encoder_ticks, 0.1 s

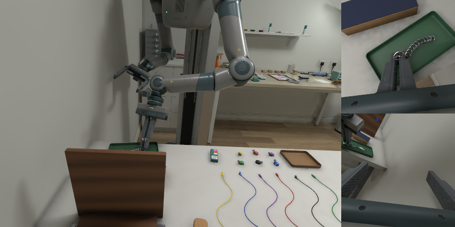R joints -27 10 -24 116 38 -9 114, 422 -18 182, 83 52 -17, 54 -72 43, 128. L joints 12 36 -48 100 -2 -75 83, 544 334 30, 49 30 -82, 52 -85 0, 6. Torso joints 930. Camera 913 901 490, -60 -68 -42, -76 64 5
1743,2163,1774,3367,2476,1942,3341,128,2187,2461,1504,3187,2027,1196,2992,6,930

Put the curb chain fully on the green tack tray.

1743,2164,1774,3367,2476,1942,3341,128,2187,2461,1504,3187,2028,1195,2992,0,930
